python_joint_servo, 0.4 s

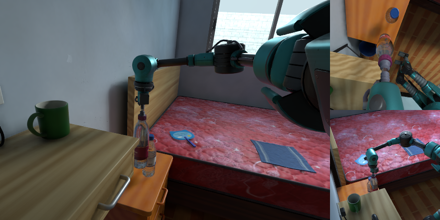R joints 118 71 -100 73 -87 80 62, 462 -432 828, 0 0 -100, -87 -49 0, 0. Torso joints 367. Camera 238 150 1074, 22 -92 -33, -96 -26 9
arm.servo_j([2.062, 1.243, -1.752, 1.267, -1.516, 1.389, 1.077])
arm.gripper.move(0.000)
torso.move(0.367)

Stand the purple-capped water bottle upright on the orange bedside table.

arm.servo_j([1.864, 1.174, -1.771, 1.169, -1.489, 1.177, 1.046])
